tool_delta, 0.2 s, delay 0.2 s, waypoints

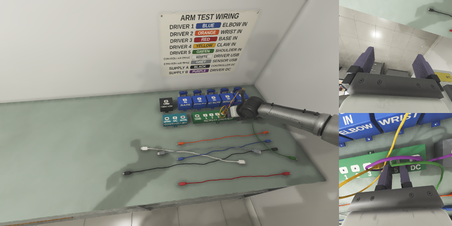R 354 594 459, -5 88 47, 99 0 10, 22. L -386 253 10, 0 100 0, 98 0 17, 94. Base. Head -10 52. Camera 1472, 0 79 62, 100 0 0

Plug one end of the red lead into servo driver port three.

R495495469500500500501 L499500500 B501500500 E504500
